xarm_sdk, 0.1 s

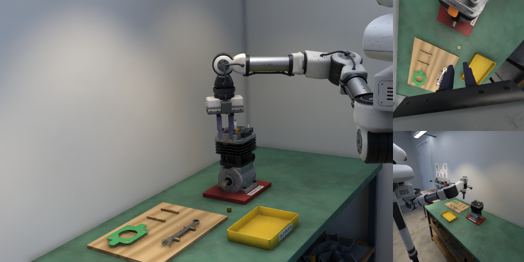R 750 -127 260, 1 0 -100, -79 -61 -1, 22. Base. Camera -61 1241 680, 54 -80 -25, -84 -55 -6
arm.set_servo_cartesian([750.4, -126.7, 260.0, -179.5, -0.1, -52.1])
arm.set_gripper_position(170)
base.move(0.0, 0.0, 0.0)

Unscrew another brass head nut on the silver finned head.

arm.set_servo_cartesian([767.7, -151.3, 289.9, -179.5, 0.0, -72.6])
arm.set_gripper_position(201)
